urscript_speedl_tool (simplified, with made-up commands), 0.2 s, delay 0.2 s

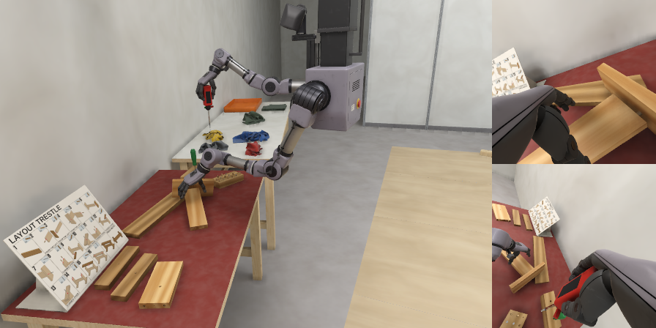R -223 288 1864, 1 100 4, -89 2 -46, 35, tips 15 23 124, 23 73 126, 5 73 125, -13 72 122, -32 67 109. L -303 703 1556, -4 99 16, 97 0 24, 96, tips 15 12 123, 26 -106 124, 5 -106 125, -16 -107 121, -40 -102 103. Base. Camera 801, -2 34 94, 100 6 0

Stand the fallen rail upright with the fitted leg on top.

right: speedl(in_tool([0.000, 0.000, 0.000, 0.00, 0.00, 0.00]), a=5)
right: rq_move(200)
right: set_thumb([0.000, 0.000, 0.000])
right: set_index([0.000, 0.000, 0.000])
right: set_middle([0.000, 0.000, 0.000])
right: set_ring([0.000, 0.000, 0.000])
right: set_little([0.000, 0.000, 0.000])
left: speedl(in_tool([0.003, 0.002, 0.091, -0.02, -0.02, 0.00]), a=5)
left: rq_move(0)
left: set_thumb([0.000, 0.000, 0.000])
left: set_index([0.000, 0.000, 0.000])
left: set_middle([0.000, 0.000, 0.000])
left: set_ring([0.000, 0.000, 0.000])
left: set_little([0.000, 0.000, 0.000])
set_base([0.000, 0.000, 0.00])
